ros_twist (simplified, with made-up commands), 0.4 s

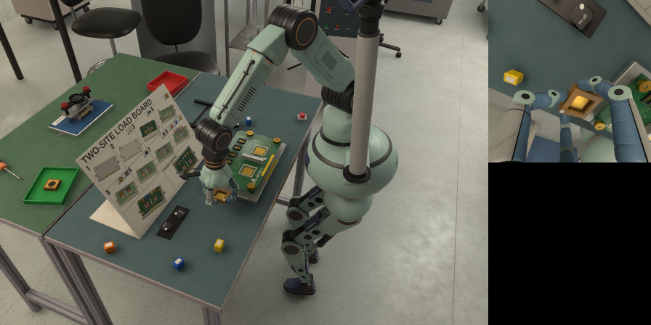R 313 404 84, 0 0 -100, -16 -99 0, 34, tips 0 -12 140, 29 5 144, -31 8 144. Base. Camera 69 1169 987, 15 -71 -68, -98 -21 1

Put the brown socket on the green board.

twist: {linear: {x: -0.071, y: -0.253, z: 0.004}, angular: {x: 0.00, y: 0.00, z: -0.03}}
gripper: {position: 0.019}
thumb: {thumb_x: 0.000, thumb_y: 0.011, thumb_z: -0.010}
index: {index_x: 0.007, index_y: -0.010, index_z: 0.003}
middle: {middle_x: -0.004, middle_y: -0.007, middle_z: 0.003}
cmd_vel: {linear: {x: 0.000, y: 0.000}, angular: {z: 0.000}}
